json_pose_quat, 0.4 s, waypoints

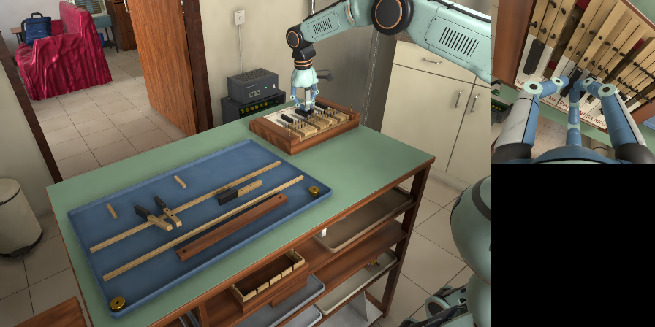R 672 -30 895, -2 -11 -99, 0 99 -11, 7, tips 0 -17 147, 6 6 145, -7 6 144. Base. Camera -158 784 1415, 70 -46 -55, -57 -82 -5
{"arm": {"position": [0.672, -0.030, 0.895], "rotation": [0.011, 0.001, -0.998, 0.057], "gripper": 0.007, "thumb": [0.000, -0.017, 0.147], "index": [0.006, 0.006, 0.145], "middle": [-0.007, 0.006, 0.144]}, "base": [0.000, 0.000, 0.000]}

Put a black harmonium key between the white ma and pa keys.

{"arm": {"position": [0.672, -0.030, 0.898], "gripper": 0.010, "thumb": [0.000, -0.019, 0.147], "index": [0.008, 0.007, 0.145], "middle": [-0.009, 0.007, 0.144]}}
